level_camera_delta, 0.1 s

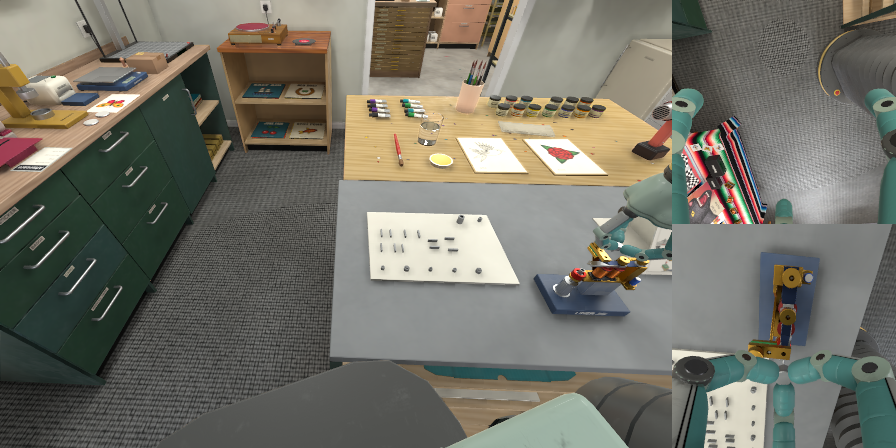R 505 396 334, 0 100 1, -46 0 -89, 10, tips 0 -13 132, 11 6 132, -11 6 132. L -519 167 79, 0 100 0, 95 0 31, 142, tips 0 82 147, 71 -41 147, -71 -41 147. Base. Head -18 45. Camera 565, 0 71 71, 100 0 0

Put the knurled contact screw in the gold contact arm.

R500504501499500500490t500503498i496497497m504498497 L500500500500500500500 E501500
